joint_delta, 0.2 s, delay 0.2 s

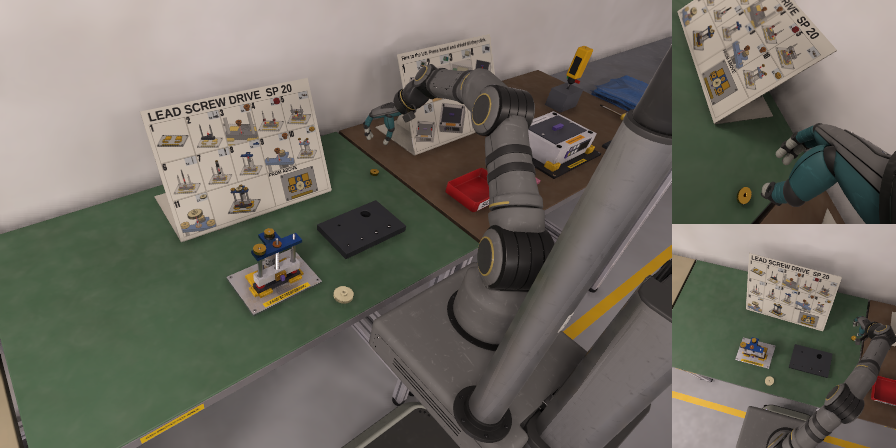R joints 35 49 13 64 25 47 -65, 610 -192 134, -1 0 -100, 93 37 -1, 34, tips 12 16 105, 20 63 105, 6 63 105. Torso joints 588. Base. Camera -170 599 788, 57 -49 -66, -59 -80 9

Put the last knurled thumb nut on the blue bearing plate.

R516688525351491522380501t500500500i500500500m500500500 B500500500
